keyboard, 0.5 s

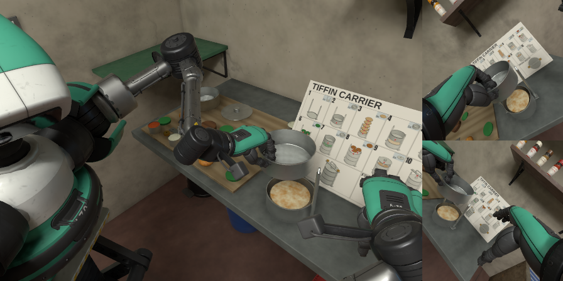R 222 428 319, 14 92 36, 34 -39 86, 96, tips 15 -12 123, 21 106 124, 4 106 125, -13 107 122, -28 104 102. L 82 468 520, 34 91 22, -73 41 -55, 0, tips 16 -44 124, 23 -55 126, 6 -56 125, -10 -43 56, -22 -41 51. Base. Camera 706, -6 60 80, 99 10 0

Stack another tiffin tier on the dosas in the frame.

L> d7 f89 w5
